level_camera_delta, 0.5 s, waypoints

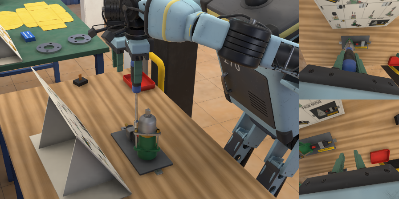R -102 638 1292, 0 100 0, -44 0 90, 30. L -28 535 1021, -1 100 -1, -22 1 97, 29. Base. Camera 849, 1 51 86, 100 -2 0

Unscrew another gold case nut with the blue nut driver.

R500500500 L500501501499633500471 B500500500
